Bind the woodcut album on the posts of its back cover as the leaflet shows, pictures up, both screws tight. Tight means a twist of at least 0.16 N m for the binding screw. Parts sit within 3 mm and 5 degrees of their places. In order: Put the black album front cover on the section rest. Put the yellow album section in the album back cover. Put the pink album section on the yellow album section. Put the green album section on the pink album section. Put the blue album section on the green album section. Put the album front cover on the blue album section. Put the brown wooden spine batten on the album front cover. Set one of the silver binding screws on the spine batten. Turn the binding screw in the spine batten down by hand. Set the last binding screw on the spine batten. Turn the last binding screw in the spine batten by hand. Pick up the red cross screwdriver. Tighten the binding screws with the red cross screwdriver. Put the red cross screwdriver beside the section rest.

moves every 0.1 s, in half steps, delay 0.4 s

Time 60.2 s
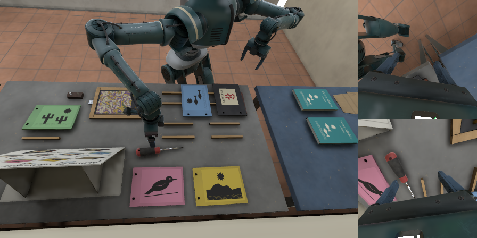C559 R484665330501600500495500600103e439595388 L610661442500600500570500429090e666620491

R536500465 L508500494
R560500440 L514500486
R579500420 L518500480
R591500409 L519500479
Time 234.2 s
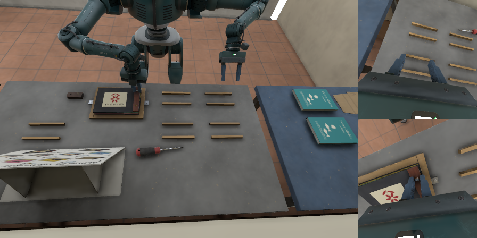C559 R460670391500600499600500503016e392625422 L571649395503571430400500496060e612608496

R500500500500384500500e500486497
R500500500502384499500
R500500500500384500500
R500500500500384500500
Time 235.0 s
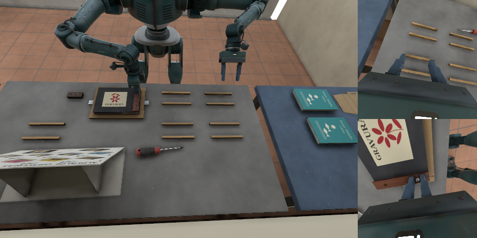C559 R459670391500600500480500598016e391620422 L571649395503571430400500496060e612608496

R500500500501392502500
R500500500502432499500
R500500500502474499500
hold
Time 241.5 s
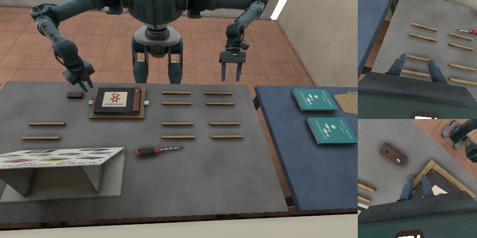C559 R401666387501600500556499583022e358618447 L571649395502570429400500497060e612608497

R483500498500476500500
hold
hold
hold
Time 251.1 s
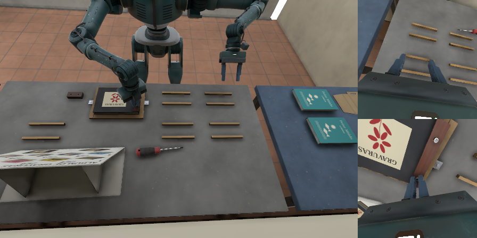C559 R460670368500600500584500554008e405623418 L571649395503571429400500496060e612608496

R504504502497618500500e503512503
R504504502499618498500
R504504502500620497500
R504504502499618498500e507514502
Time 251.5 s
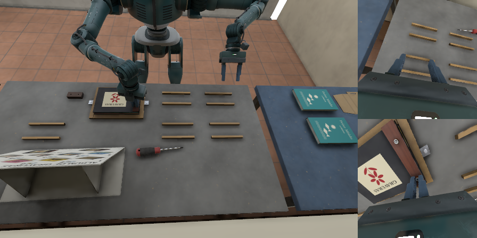C559 R460670368500600500595500470008e406625418 L571649395503571429400501497060e612608496

R504504502499618498500
R506504501499618498500
R506504501499612498500
R506504501499572498500e501506502
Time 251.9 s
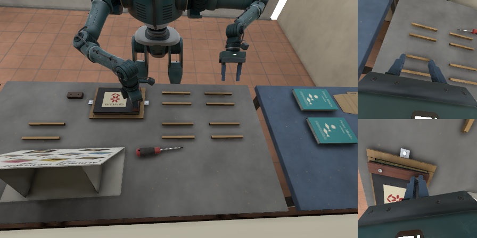C559 R460670369499600500539500408008e407628419 L571649395503571429400501497060e612608496

hold
R504504499500506500500
hold
hold
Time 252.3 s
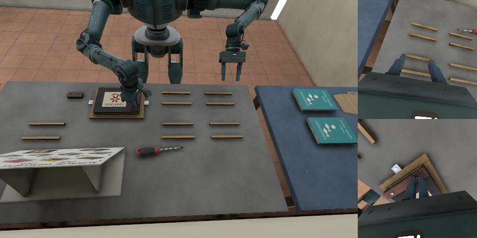C559 R460670369499600500461500408008e408631419 L571649395503571429400501497060e612608496

R504504499500454497510
R504504499502408499508
R504504499502390499500
R503500500502388499500
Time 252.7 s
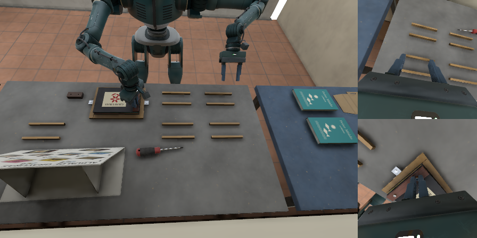C559 R460670369499600500457500410008e408630419 L571649395503571429400501497060e612608496

R500498500500388500500
R500498500500388500500e492482496
R499500498502388499500
R500500500503388500500
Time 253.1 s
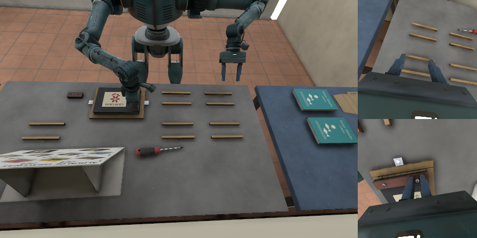C559 R461670369499600500519501402016e408629419 L571649395503571429400500497060e612608496

R500500500501388502500
R500500500500388500500
R500500500502390499500e493484498
R500500500503390500500
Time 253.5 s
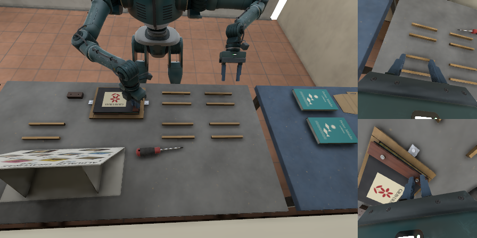C559 R461670369500600500586500448016e406626418 L571649395503571429400500497060e612608496

R500500500501388502500
R500500500502388499500
R500498500502388499500
R497500500500388500500
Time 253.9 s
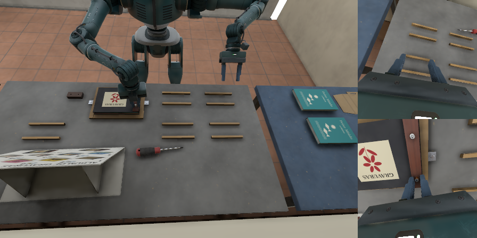C559 R461670369500600500596500528016e405624418 L571649395503571429400501497060e612608496

R500500500501388502500
R500500500501388502500e499486498
R500500500502388499500
R500500500502390499500
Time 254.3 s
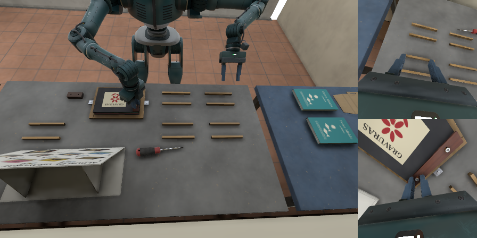C559 R461670369500600500544500590016e405622418 L571649395503571429400500497060e612608496

R500500500500390500500
R500500500500388500500
R499500498501388502500e497486500
R500500500501388502500
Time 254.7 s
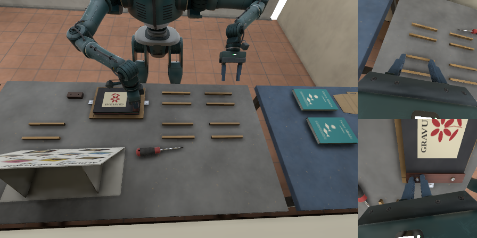C559 R461670369500600500472500596016e404620418 L571649395503571429400500497060e612608496

R500498500502388499500 L500500500
R500498500502388499500
R500500500502388499500
R501500502501396502500
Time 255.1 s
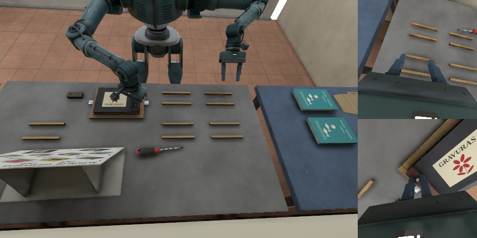C559 R460670369499600500406499535016e404618417 L571649395503571429400500497060e612608496

R500500500500434500500
R500500500500476500500
hold
hold
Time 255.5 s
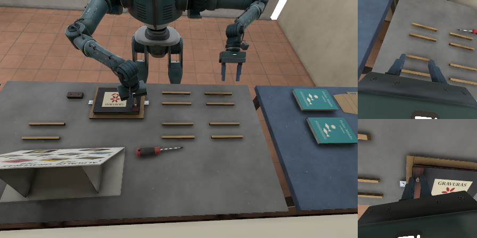C559 R461670369500600500411500455016e404618417 L571649395503571429400500497060e612608496

R500502500500500500484
R500502500500508500500
R500502500500550500500e500496500
R501502502500594500500
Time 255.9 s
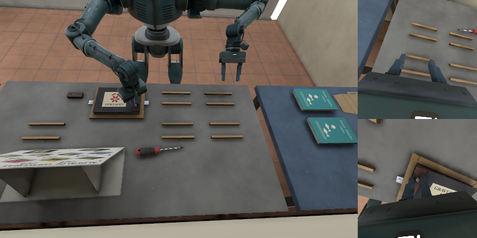C559 R461670369499600500421500438016e404617417 L571649395503571429400500497060e612608496

R501502502499616498500
R501502502497620500500
R501502502500620500500e498502501
R501502502500620500500
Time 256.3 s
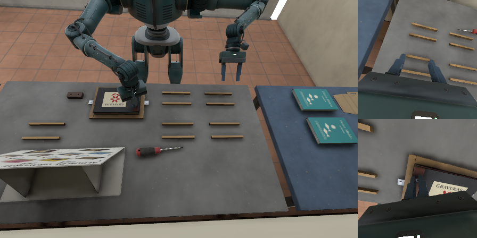C559 R460670369499600500409500460008e404617417 L571649395503571429400500497060e612608496

R503502500500620500500
R503502500500620500500
R503502500497622500500
R503502500497620500500
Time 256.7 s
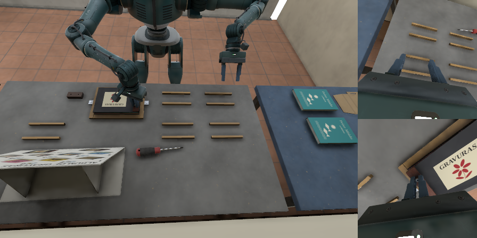C559 R460670369500600500411500546008e404618417 L571649395503571429400500497060e612608496

R503502500499620498500e500504500
R503502500499620498500
R503502500499620498500
R503502500499620498500
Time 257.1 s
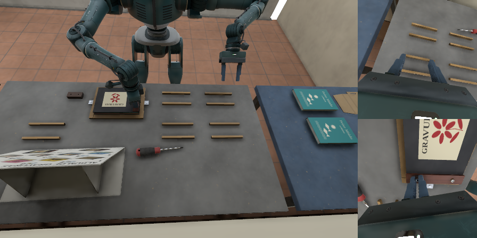C559 R460670369499600500480500598008e404620418 L571649395503571429400501497060e612608496

R503502500499620498500
R504502499497620500500
R504502499498620501500e503506503
R502502499499620498500
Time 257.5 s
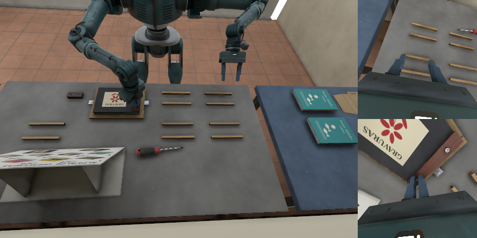C559 R460670369500600500555500583008e404622418 L571649395503571429400501497060e612608496

R502502499499620498500
R502502499497620500500
R502502499497620500500
R502502499497620500500e504510502
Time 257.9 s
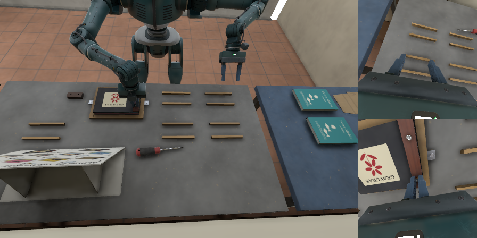C559 R460670369499600500600501498008e405624418 L571649395503571429400501497060e612608496

R502502499499620498500
R503502500499622498500
R503502500497622500500
R503502500497612500500e505514503
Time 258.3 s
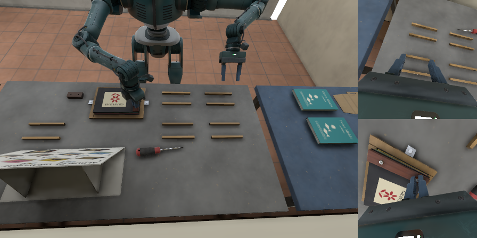C559 R460670369499600500561501421008e406627419 L571649395503571429400500497060e612608496

R503502500500570500500
R503502500500526500500
hold
hold
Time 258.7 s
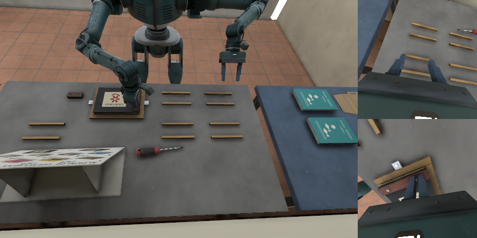C559 R460670369499600500477500403008e408630419 L571649395503571429400500497060e612608496

R503502500502452499510
R503502500502406499508
R500502500502388499500
R498500501502386499500e487482497
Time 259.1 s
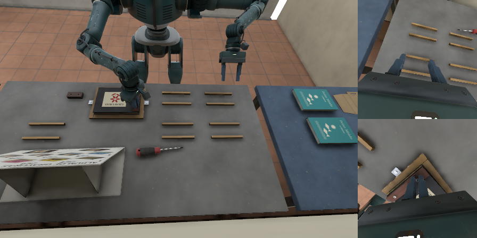C559 R460670369499600500456500410008e408631419 L571649395503571429400501497060e612608496

R497500500502388499500
R500500500501388502500
R502500499501388502500
R500500500500388500500
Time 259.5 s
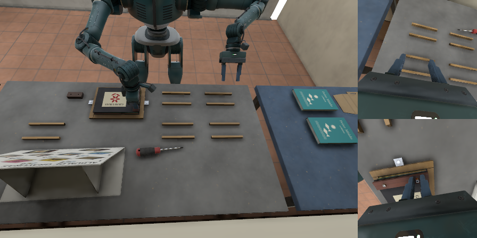C559 R461671369500600500520500402016e408630419 L571649395503571429400500497060e612608496

R500500500502388499500
R498500501503388500500e495482497
R500500500501388502500
R499500498500388500500
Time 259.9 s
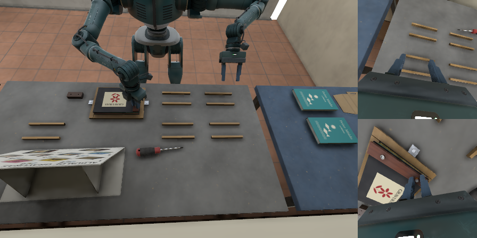C559 R461671369499600500586500449016e406626418 L571649395503571429400500497060e612608496

R500500500502388499500
R500498500503388500500
R500498500501388502500
R500500500500388500500e496486498
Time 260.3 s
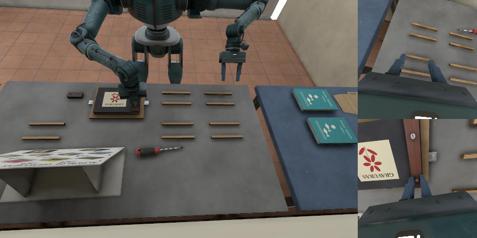C559 R461671369499600500596501529016e405624418 L571649395503571429400500497060e612608496

R500500500502388499500
R499498498502388499500
R500500500501388502500
R500500500501390502500
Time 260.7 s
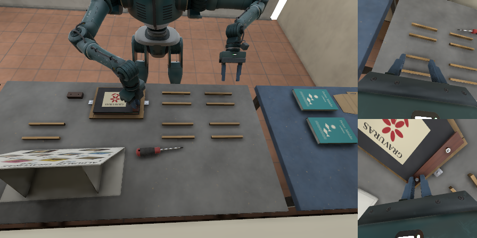C559 R461670369500600500543500590016e405622418 L571649395503571429400500497060e612608496

R500500500502388499500
R500500500502388499500e494486499
R500500500500388500500
R500498500500388500500
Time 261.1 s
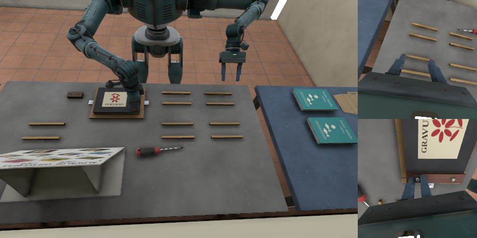C559 R461670369500600500462500592016e404620418 L571649395503571429400500497060e612608496

R500498500502388499500
R500498500503388500500
R500500500500388500500
R500500500500396500500
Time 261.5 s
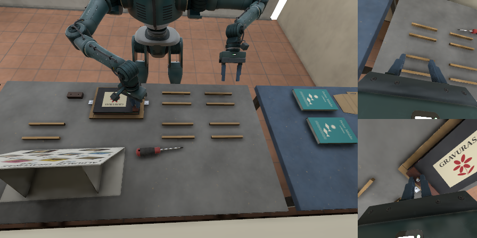C559 R461670369500600500406500534016e404618417 L571649395503571429400501497060e612609496

R498500501500434500500e499492498
R500500500
R500500500500496500500
hold
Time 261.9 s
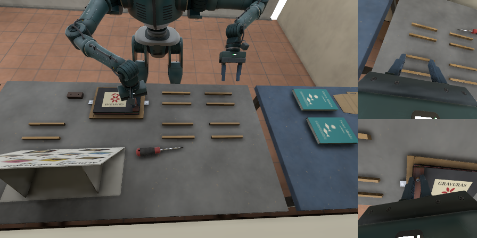C559 R461670369500600500411500454016e404618417 L571649395503571429400500497060e612608496

hold
R500502500500502500484
R500504500500510500500
R500504500500550500500
R500502500500594500500
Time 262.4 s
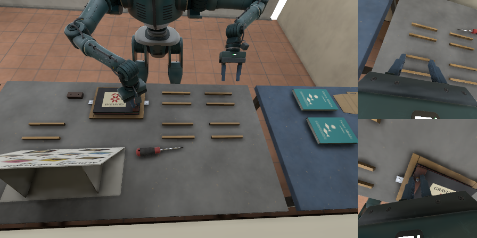C559 R461670369500600500422500437016e404617417 L571649395503571429400500497060e612608496

R500502500500616500500
R502502499498622501500e501504502
R503502500497622500500
R503502500497620500500
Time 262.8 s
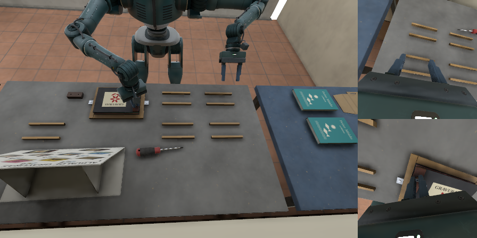C559 R460670369500600500413500450008e404617417 L571649395503571429400500497060e612608496

R503502500499620498500e498504501
R503502500499620498500
R503502500499622498500
R503502500500622500500
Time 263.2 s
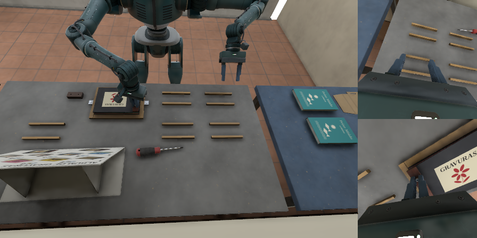C559 R460670369500600500406500535008e404619417 L571649395503571429400501497060e612608496

R503502500500620500500
R503502500497620500500e503508500
R503502500497620500500
R503502500499620498500
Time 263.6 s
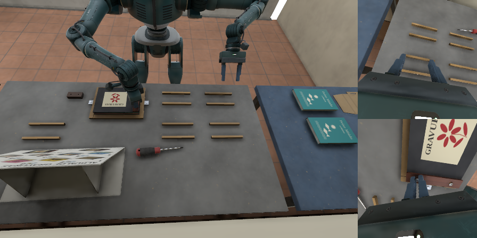C559 R460670369500600500469500595008e404620418 L571649395503571429400500497060e612608496

R503502500499620498500e503508500
R503502500499620498500
R503502500499620498500
R503502500497620500500
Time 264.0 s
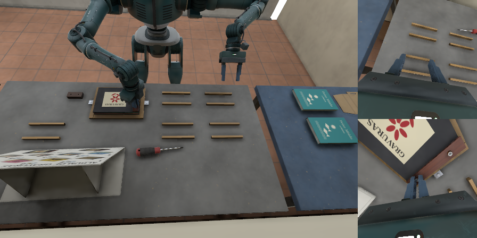C559 R460670369499600500545500589008e405622418 L571649395503571429400501497060e612608496

R503502500497620500500e503508500
R503502500499620498500
R503502500499622498500
R503502500499622498500
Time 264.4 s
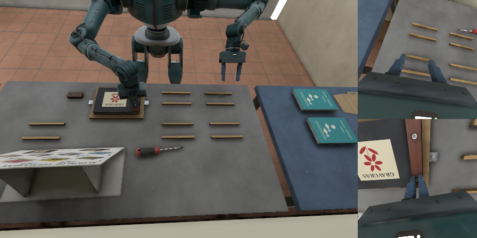C559 R460670369500600500600500510008e405624418 L571649395503571429400500497060e612608496

R503502500499620498500
R503502500499620498500e507514502
R503502500499620498500
R503502500497612500500
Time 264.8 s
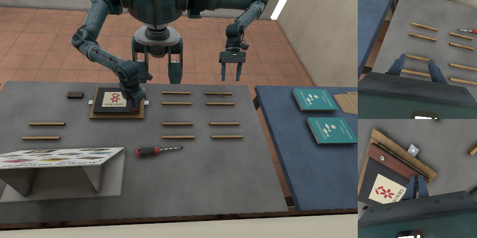C559 R460670369499600500569500428008e406627419 L571649395503571429400501497060e612608496

R503502500500570500500
R503502500500526500500
hold
hold
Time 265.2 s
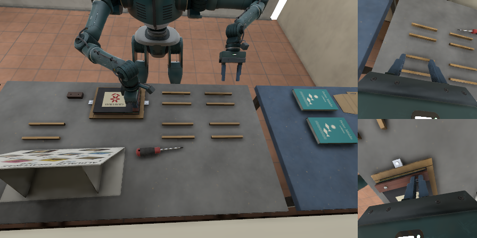C559 R460670369500600500487500401008e407630419 L571649395503571429400501497060e612608496

R503502500502452499510e495488497
R503502500502406499508
R502502499500388500500
R500500500500386500500
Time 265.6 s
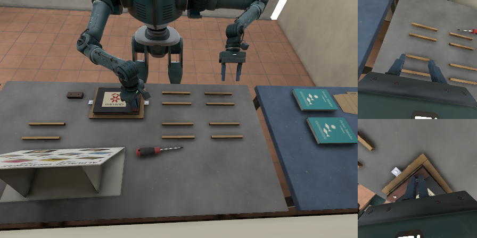C559 R460671369499600500456500410008e408631420 L571649395503571429400501497060e612608496

R497500500503388500500
R497500500503388500500e493484498
R499500498500388500500
R500500500500388500500
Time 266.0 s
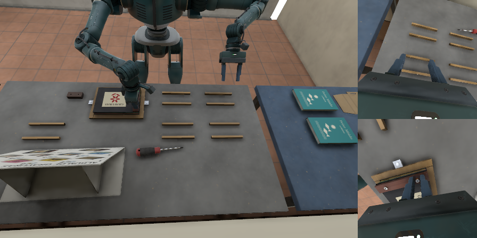C559 R461671369500600500509500400016e407629419 L571649395503571429400500497060e612608496

R500500500503388500500
R500500500503388500500e496484498
R500500500500388500500
R500500500500388500500
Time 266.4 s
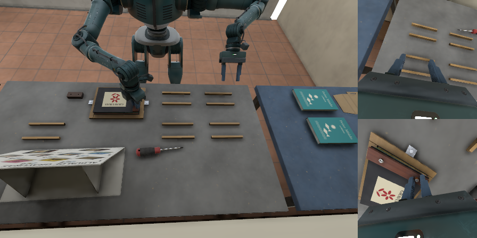C559 R461671368500600500580500440016e406626419 L571649395503571429400500497060e612608496

R500500500503388500500
R500500500503388500500
R500498500500388500500
R500498500500388500500e494488499
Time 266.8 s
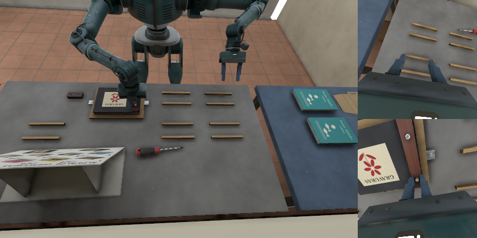C559 R461671369500600500598500519016e405624418 L571649395503571429400500497060e612608496

R500500500500390500500
R500500500503390500500
R498500501503388500500
R500500500500388500500e494486499
